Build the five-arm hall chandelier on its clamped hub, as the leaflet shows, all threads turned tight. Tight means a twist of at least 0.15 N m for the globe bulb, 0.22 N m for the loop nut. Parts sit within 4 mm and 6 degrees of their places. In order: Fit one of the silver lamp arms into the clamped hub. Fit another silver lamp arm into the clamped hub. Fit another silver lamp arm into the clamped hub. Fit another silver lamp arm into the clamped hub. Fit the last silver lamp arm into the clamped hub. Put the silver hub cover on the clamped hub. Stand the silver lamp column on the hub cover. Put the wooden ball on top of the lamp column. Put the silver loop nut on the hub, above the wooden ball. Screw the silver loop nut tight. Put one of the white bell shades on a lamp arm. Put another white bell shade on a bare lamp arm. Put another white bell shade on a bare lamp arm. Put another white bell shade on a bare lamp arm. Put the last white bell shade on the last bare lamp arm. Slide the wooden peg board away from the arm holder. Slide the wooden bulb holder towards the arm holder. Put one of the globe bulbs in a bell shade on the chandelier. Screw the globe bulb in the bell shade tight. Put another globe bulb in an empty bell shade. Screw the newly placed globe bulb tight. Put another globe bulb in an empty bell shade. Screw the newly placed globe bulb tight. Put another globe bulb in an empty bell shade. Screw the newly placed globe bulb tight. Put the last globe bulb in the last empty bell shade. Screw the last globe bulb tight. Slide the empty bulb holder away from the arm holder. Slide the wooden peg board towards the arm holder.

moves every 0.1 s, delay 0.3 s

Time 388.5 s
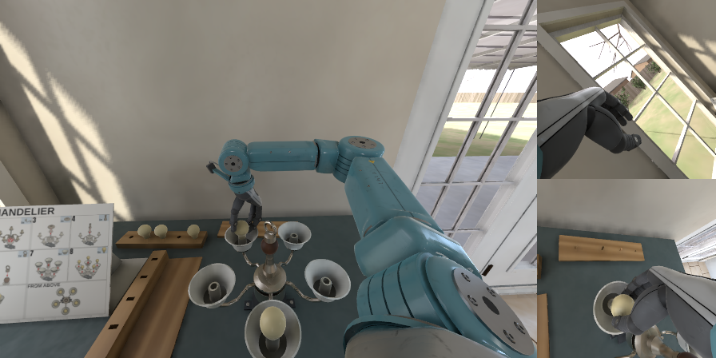C525 R480587354468591472567542561037t513520624i522572626m504572626e551534347 L344460193454582534567557452030t516476624i521431625m504431625e412498158 E446525

R500500500500501499500t500498500i500502500m500502500
Rt500497500i500502500m500502500
Rt501492500i499508500m500509499
Rt502493500m500508499
Rm500506499
hold
R500496499t501497500i499503500m500502500
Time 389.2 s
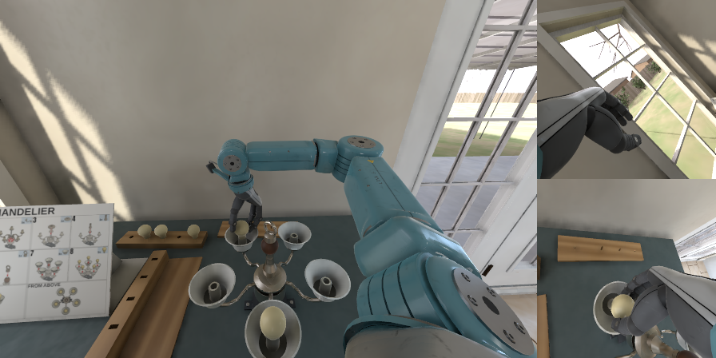C525 R480587355469591472568542560051t513514624i522580626m504580625e550533347 L344460193454582534567557452030t516476624i521431625m504431625e412498158 E446525

R500487499t501493500i499507499m500507500
R500478500e501491498
R500474500i500505500e498489498
R497477502502497502500e498491498
R489487505508491505500e501496499
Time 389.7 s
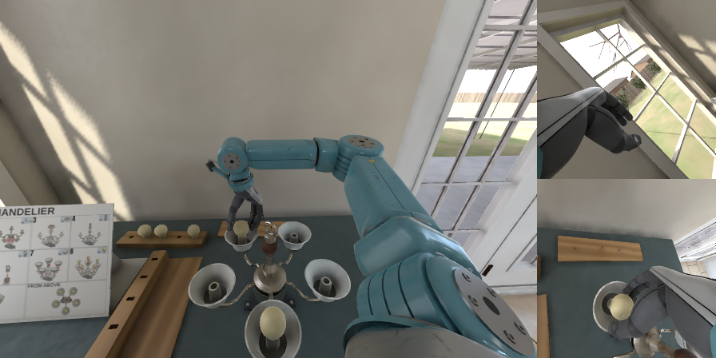C525 R480584354469591472568542560062t515508624i521585625m504586625e550532347 L344460193454582534567557452030t516476624i521431625m504431625e412498158 E446525

R482498509513485508500e501501500
R477507512517480511500e504504500
R475512513519478512500
R475514513520477513500
R474515514520476513500
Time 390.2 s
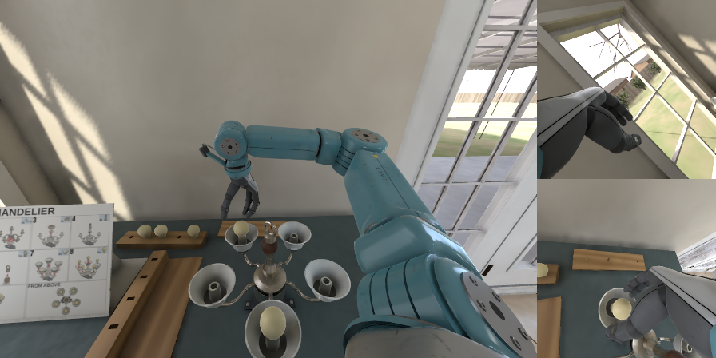C525 R473578358464591481550536579068t515505624i521589626m504589625e551530346 L344460193454582534567557452030t516476624i521431625m504431625e412498158 E446525

R475515514520477513500
R475515515521477513500
R475515515521477513500
R475516515519476510500
R475517516515475503500
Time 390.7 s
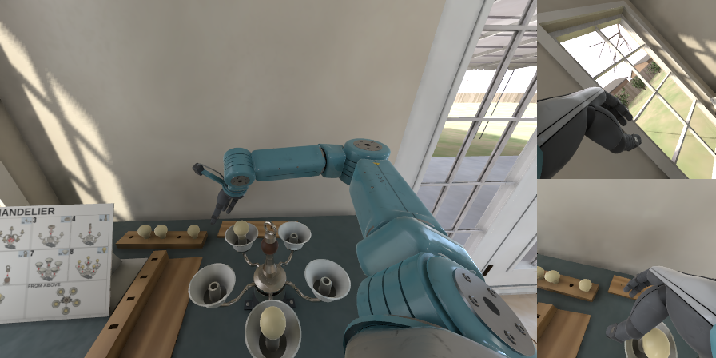C525 R461584365451587494511513599068t515505624i521589626m504589625e555538347 L344460193454582534567557452030t516476624i521431625m504431625e412498158 E446525

R473517517513475495500e483498504
R471517518511475488500e468490505
R471516519510475483500e462489504
R471515520509475482500e455494503
R471517519509475481500e452498500
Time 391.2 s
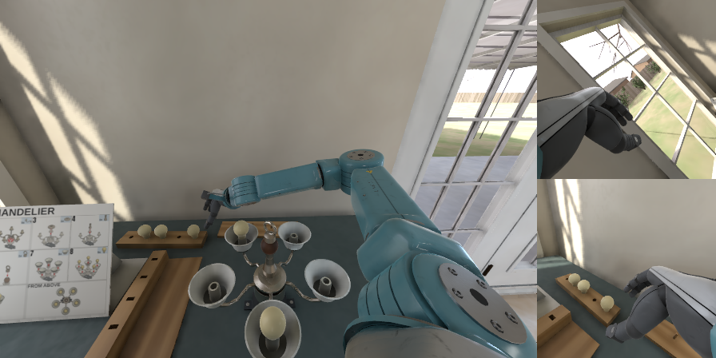C525 R445593375452588494461485591068t515505624i521589626m504589625e549539348 L344460193454582534567557452030t516476624i521431625m504431625e412498158 E446525

R471517519510474481500e447502497
R471516517510475482500e444509494
R474516516509477483500
R480518512507482487500
R490519506504490493500
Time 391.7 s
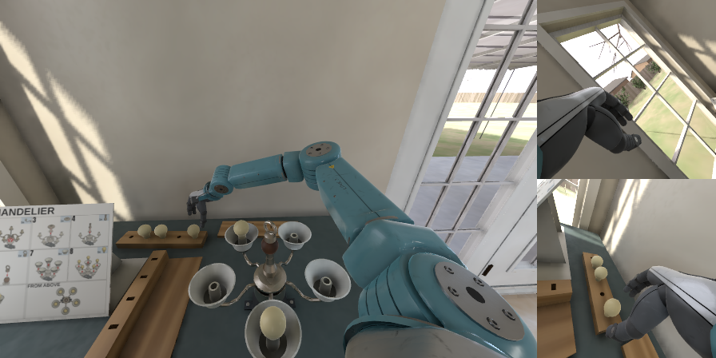C525 R431602385487599495421493561068t515505624i521589626m504589625e523539347 L344460193454582534567557452030t516476624i521431625m504431625e412498158 E446525

R498517503
R501509502
hold
hold
hold
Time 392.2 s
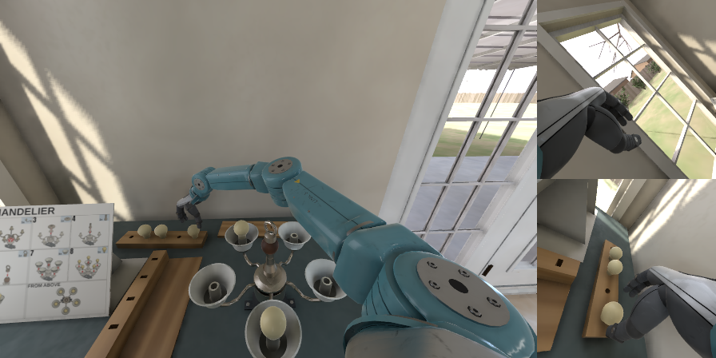C525 R427611388500600500411500546068t515505624i521589626m504589625e510547344 L344460193454582534567557452030t516476624i521431625m504431625e412498158 E446525

hold
R500500500
Rt500503500i500499500m500498500
R500504500t500507500i500496500m500495500
R501510500
R501513500t500505500i500496500m500495500
R500513500t500504500i500496500m500495500
R500512500t500504500i500496500m500495500
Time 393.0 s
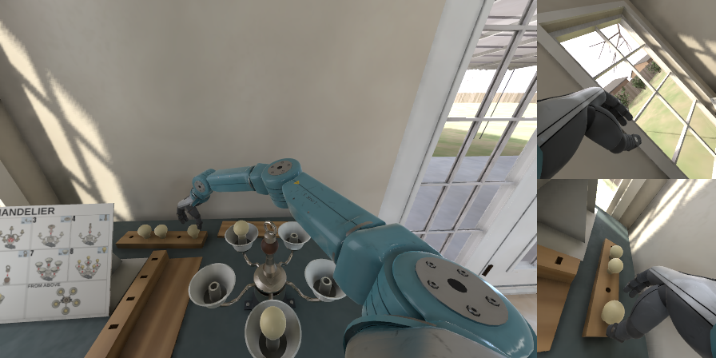C525 R427612388500600500412500547062t515509624i521587626m504586625e510548344 L344460193454582534567557452030t516476624i521431625m504431625e412498158 E446525

R500512500t500504500i500496500m500495500
R500509500t500504500i500495500m500495500
Rt500504500i500495500m500495500
Ri500495500m500495500
Rt500503500i500494500m500495500
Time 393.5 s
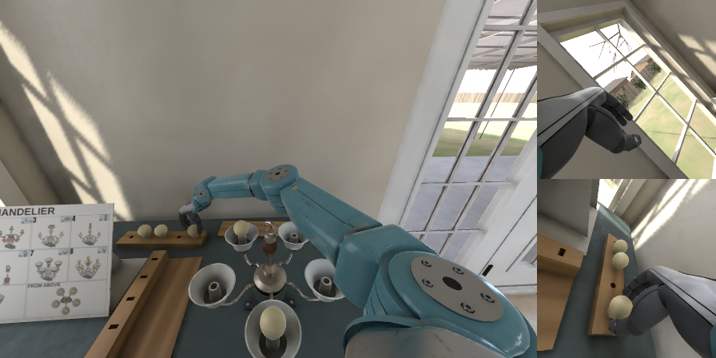C525 R427619388500600500412500547048t515516624i521580626m504578625e509551344 L344460193454582534567557452030t516476624i521431625m504431625e412498158 E446525

Rt500503500i500494500m500495500
Rt500499500i500494500m501500500
Rt500501500i500499500m500499500
Rt500508499i500496499m500498499
Rt501516498i500492498m500495499
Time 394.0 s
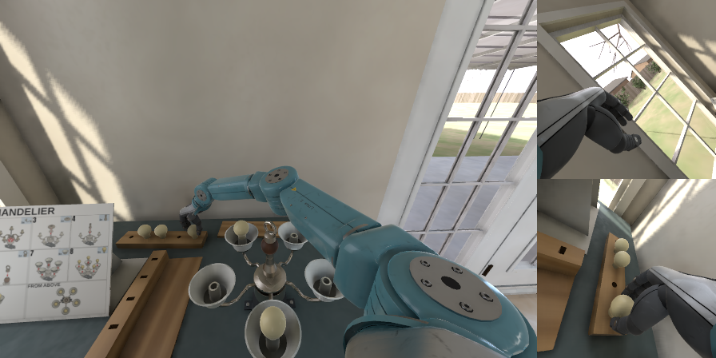C525 R427619388500600500412500547040t515518624i521573626m504572625e509551344 L344460193454582534567557452030t516476624i521431625m504431625e412498158 E446525

Rt501513498i500493498m500496499
Rt501513498i500492498m500495499
R500496500
R500486500
R500476500
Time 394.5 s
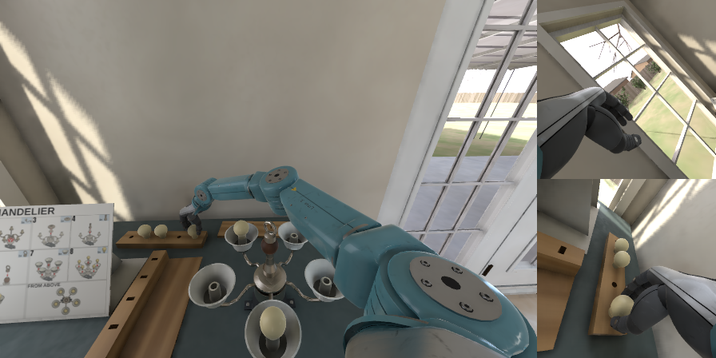C525 R427619388500600500412500547038t515520624i521572625m504572625e509551344 L344460193454582534567557452030t516476624i521431625m504431625e412498158 E446525

R500470499e505481502
R504469493500495500500
R511469482500482500500
R517470472499471500500i499492499
R520470467499466500500t501515497i499491498m500494498
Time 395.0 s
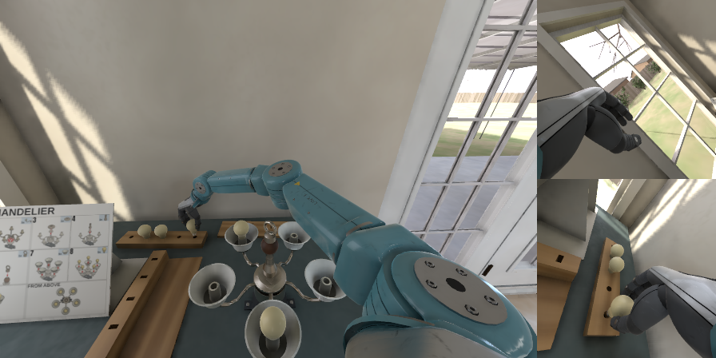C525 R427607387500600501410500544037t515519624i522572625m504572625e512544345 L344460193454582534567557452030t516476624i521431625m504431625e412498158 E446525

R521469466500465500500t501517496i499489498
R521470465500465500500t501518496e520493503
R521471464499465499500e514492501
R521472464499465499500e510492500
R522475463499465499500
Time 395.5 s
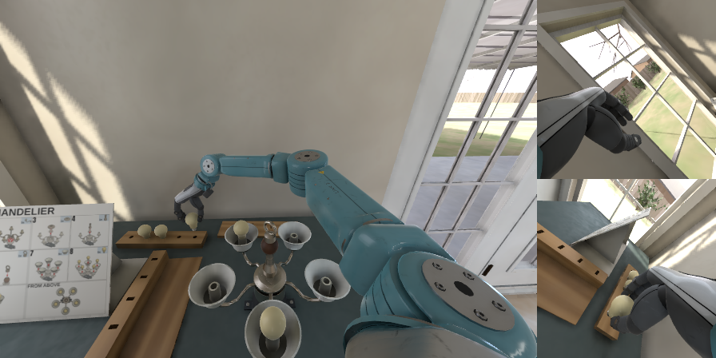C525 R436593372500600501400500495037t515520624i521572625m504572625e527541348 L344460193454582534567557452030t516476624i521431625m504431625e412498158 E446525

R522477463499465500500
R522482463499465500500
R521487465499465499500
R520491466499465499500
R520493466499465499500e494497499
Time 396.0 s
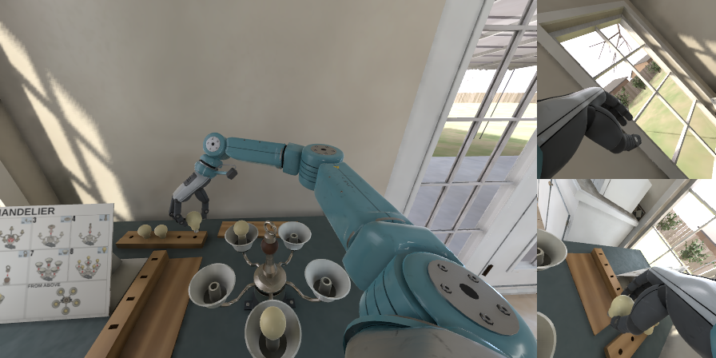C525 R447579353499600501422500437037t515520624i521572625m504572625e531538349 L344460193454582534567557452030t516476624i521431625m504431625e412498158 E446525

R520495466499465499500e492497499
R520497465499465499500e492498499
R520500465499465500500e493498499
R521499465499465500500e492499499
R520500466500466499500e492501499
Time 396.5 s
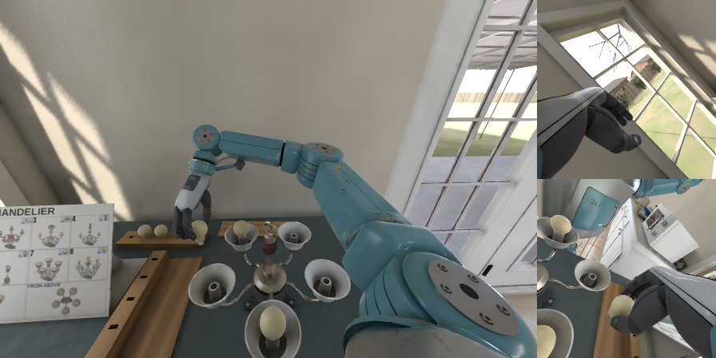C525 R458575335500600500475500403037t515520624i521572625m504572625e529537348 L344460193454582534567557452030t516476624i521431625m504431625e412498158 E446525

R518503469500469499500e491502499
R514508476499475499500e493503499
R508515486499487500500t501515497i500490498m501494499e497506500
R503518495500496500500t501512498i500492499m501495499e501508501
R501512500e501505501
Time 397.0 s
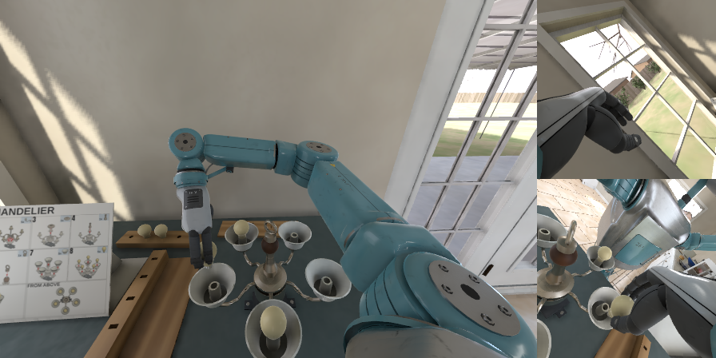C525 R469576317500600500537500407037t515520624i521572625m504572625e525537348 L344460193454582534567557452030t516476624i521431625m504431625e413498158 E446525

Re500501500
Ri499492498
hold
hold
hold
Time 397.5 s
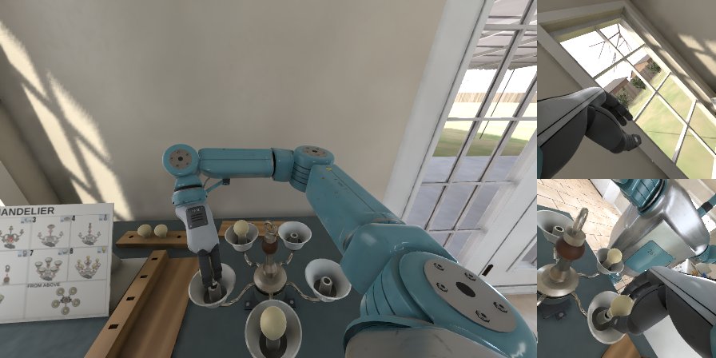C525 R470581316500600500541500409037t515520624i521572626m504572625e525539348 L344460193454582534567557452030t516476624i521431625m504431625e412498158 E446525

hold
hold
R499503500
R499506500500500501500
R500507499
R500506499
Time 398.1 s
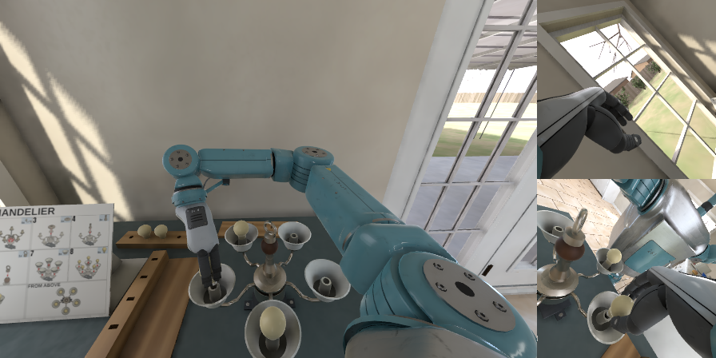C525 R470581316500600500541500409037t515520624i521572625m504572625e525540348 L344460193454582534567557452030t516476624i521431625m504431625e412498158 E446525

R500506500
R500506501
hold
hold
Rt502512498
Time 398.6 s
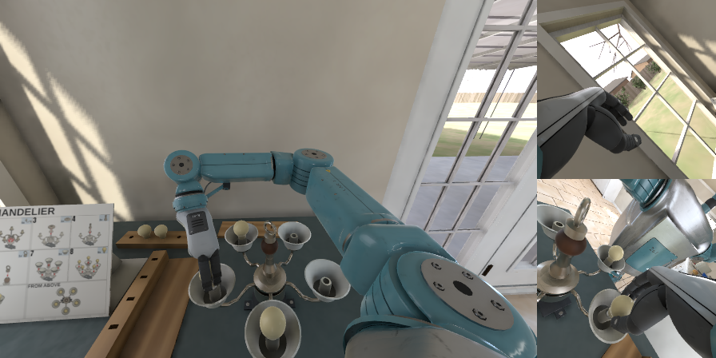C525 R470585316499600500541500409037t515520624i521572625m504572625e525541348 L344460193454582534567557452030t516476624i521431625m504431625e412498158 E446525

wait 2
R500501499501520500500t501514497i500491498
R500501499501541500500e536500504
R500500499500550500500t501516497i499490498m500494499
R500500499500550500500t502519496i499489498m500493498
R500501499500550500500t503521495i499488497
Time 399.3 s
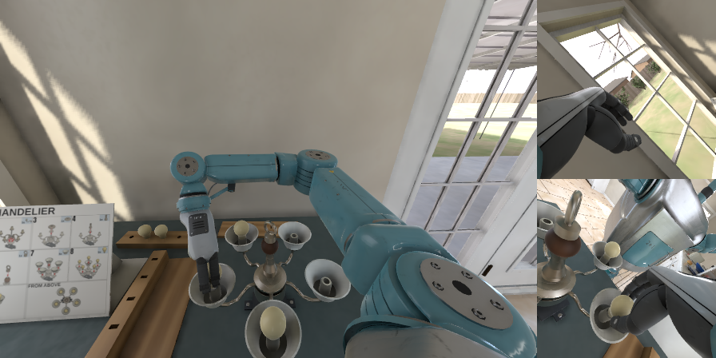C525 R470585316499600501504501400037t515519624i521571625m505572625e532541349 L344460193454582534567557452030t516476624i521431625m504431625e412498158 E446525

R500501499500550501500e543499495
R500500499500550501500
R499500499499550500500
R499500499499550500500
R499500499499547500500
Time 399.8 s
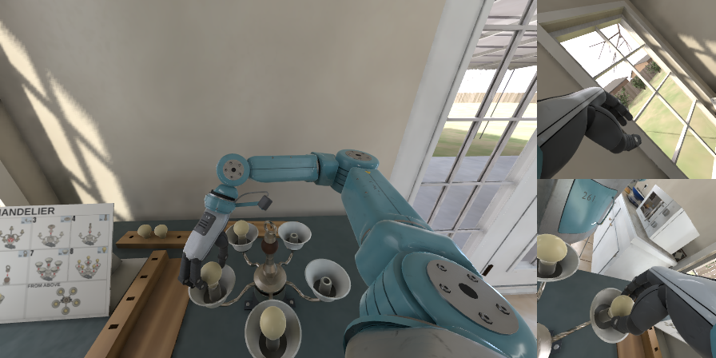C525 R470585315500600502424501435036t515520624i521571625m504572625e554541347 L344460193454582534567557452030t516476624i521431625m504431625e412498158 E446525

R499500499500531501500
hold
R500500500500502500500
hold
Rt502518496i499489498
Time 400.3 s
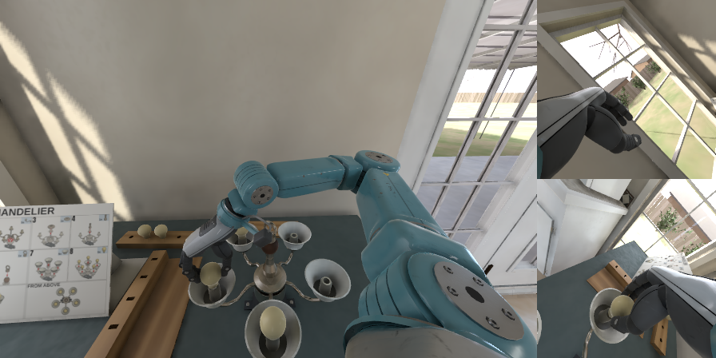C525 R469585315500600501401500484036t515520624i521571625m504572625e560542346 L344460193454582534567557452030t516476624i521431625m504431625e412498158 E446525

Rt501510498i500494499m500497499
R500500500500501500500t500501500i500499500m500499500
Rt500499500i500501500m500501500
Rt500499500i500502500m500502500
R500500500500491498500t500499500i500502500m500502500
R500501500502472494500t500498500i500503500m500503500e487494504
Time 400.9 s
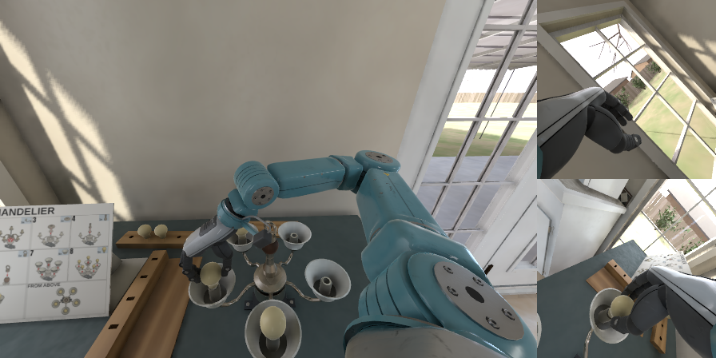C525 R469585315500600501401500485039t515518624i521572625m504572625e560542346 L344460193454582534567557452030t516476624i521431625m504431625e412498158 E446525

R500501500503456492500t500494500i500507500m500507500
R499500499505450492500t500495500i500507500
R500500498506448493500t500497500i500505500
R501500498508448494500e458491503
R501500499509448495500
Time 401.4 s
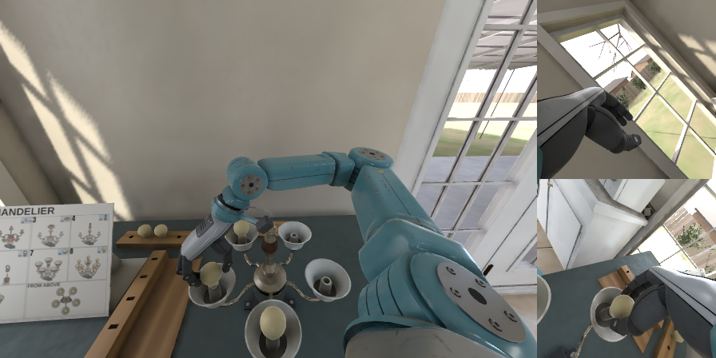C525 R470585315508599508423511437051t515513624i521579626m504579625e551539348 L344460193454582534567557452030t516476624i521431625m504431625e413498158 E446525

R501500499510448498500
R502501499510448499500
R503500500510448501500e475494497
R503500500510448503500
R503500500509449505500
